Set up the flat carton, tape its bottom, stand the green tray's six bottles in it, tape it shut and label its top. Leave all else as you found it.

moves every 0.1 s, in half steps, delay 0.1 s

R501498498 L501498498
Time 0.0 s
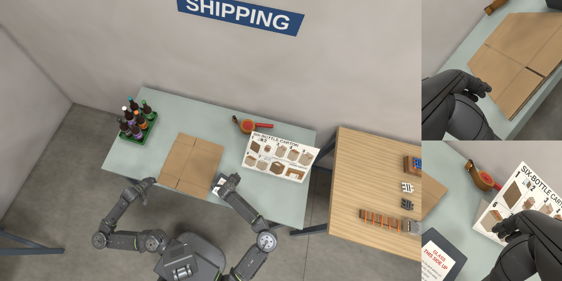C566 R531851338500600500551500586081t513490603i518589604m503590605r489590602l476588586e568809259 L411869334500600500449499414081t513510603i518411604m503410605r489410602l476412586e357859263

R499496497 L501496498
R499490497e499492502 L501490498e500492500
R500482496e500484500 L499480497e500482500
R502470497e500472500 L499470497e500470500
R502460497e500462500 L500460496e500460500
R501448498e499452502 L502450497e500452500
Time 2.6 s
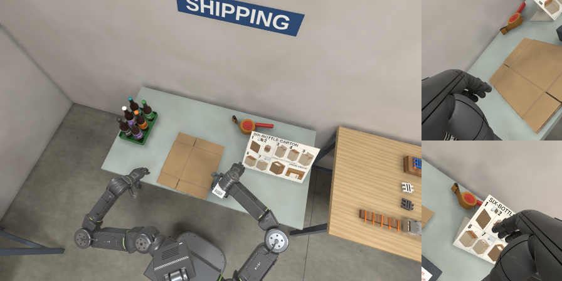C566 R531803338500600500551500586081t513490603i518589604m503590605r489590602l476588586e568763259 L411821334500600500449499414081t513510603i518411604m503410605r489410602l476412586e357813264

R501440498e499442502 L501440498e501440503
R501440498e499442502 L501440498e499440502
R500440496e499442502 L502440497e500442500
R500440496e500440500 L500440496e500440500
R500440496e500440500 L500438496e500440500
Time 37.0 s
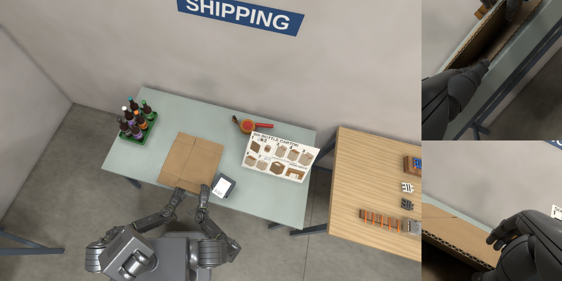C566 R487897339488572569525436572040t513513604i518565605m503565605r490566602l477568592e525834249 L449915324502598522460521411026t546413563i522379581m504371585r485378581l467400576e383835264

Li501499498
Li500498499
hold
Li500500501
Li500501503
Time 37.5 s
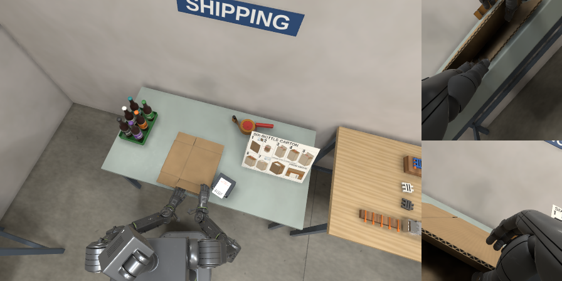C566 R486897339488572569525435572040t513513604i518565605m503565605r490566602l477568592e525835249 L449915324502598522460521411026t546413563i523378578m503370585r485378581l467399575e383835264

Li500502503m501509509
Ri500496500m500497500r500496500l500496500 Ll500498497
Ri500495500m500495500r500495500l500495500 Li500501500
Ri500495500r500495500l500495500 Li500501501
Ri500494500m500495500r500495500l500495500 Lm501509509
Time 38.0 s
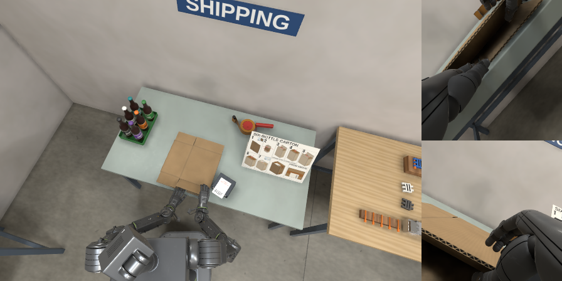C566 R486897339488572569525436572036t513513604i518561605m503562605r490562602l477564592e525835249 L449915324502598522460521411026t546413563i523379580m504371585r485378581l467399574e383835264

Ri500494500m500495500r500495500l500495500 Li500500501
Ri500494500m500495500r500495500l500495500 Li500501502
Ri500494500m500495500r500495500l500495500
Ri500494500m500495500r500495500l500495500 Li500501501
Ri500494500m500495500r500495500l500495500 Li499500500
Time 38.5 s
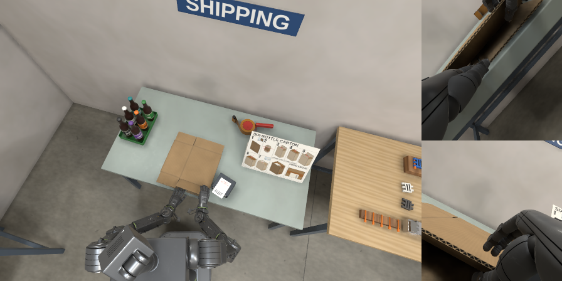C566 R486897339488572569525435572028t513513604i518552606m503554605r490554602l477556592e525835249 L449915324502598522460521411026t546413563i523379581m504371585r485378581l467399574e383835264

Ri500494500m500495500r500494500l500495500
Ri500494500m500495500r500494500l500495500 Li500501501m501510509
Ri500494499m500495500r500494500l500495500 Li500501500
Rm500495500r500494500l500495500 Li500501501l500501500
Rm500495500l500495500 Li500501501m501510510
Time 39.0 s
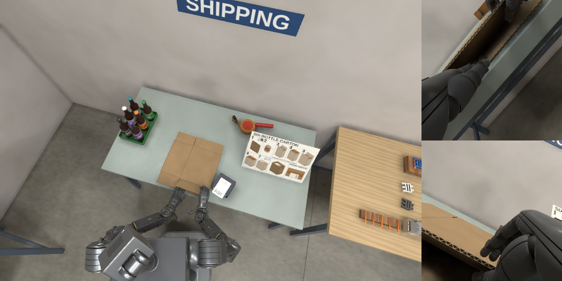C566 R486897339488572569525436572019t513513604i518543605m503547605r490546603l476548592e525835249 L449915324502598522460521411025t546413563i522379581m504371585r485378581l467398574e383835264

Rt500508499i500498499m500499499r500495500l500494500 Li500502502m501509510l499498497
Rt501522496i499492497m500497498
Rt503535488i498485492m501494496 Lm501510510
R500498500t505537482i498482490m501492495
Rt504531484r501493496 Lm501509509l500498497
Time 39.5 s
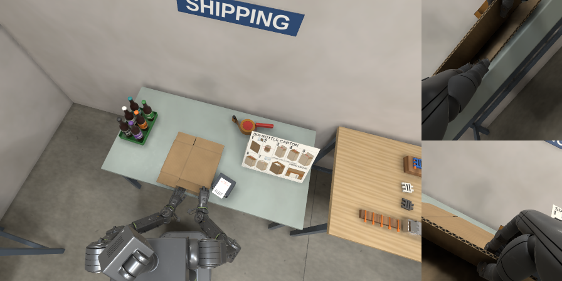C566 R486897339488572568525436572001t513526603i517537603m504541603r489540603l476542592e525835249 L449915324502598522460521411025t546413563i522380581m504371586r485378581l467399574e383835264

Rt504532483i497480488m500493497r502492496l501498500 Lm501510509
Rt504532483m500492498r502492496
Rt505533482i497479487
Rr501494497
Li500501502
Lm501510510
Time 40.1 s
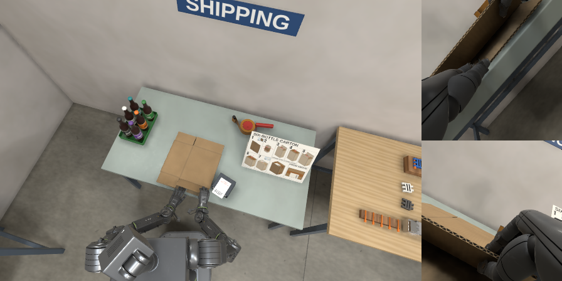C566 R486897339488572569525435572000t513526603i517536603m504538603r489539602l477540592e525834249 L449915324502598522460521411025t546413563i522380581m504371585r485378581l467399574e383835264

hold
hold
R501492503
R502482508 Li501501502l500501500
R501466510
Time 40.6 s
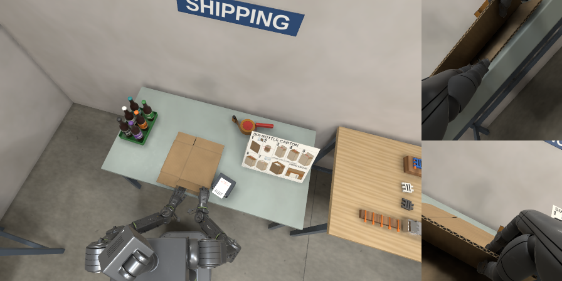C566 R486897339488572569525435572000t513526603i517536603m504538603r489539602l477540592e525834249 L449915324502598522460521411025t546413563i522380582m504371586r485378581l467398574e383835264

R497450510499500502500 Li501501501l499498497
R492440509496500502500t505535481i497481488m500494496
R489434510493500503500 Li500501501
R486432512488502504500 Lm500510510
R481432516482502506500 Ll500498497
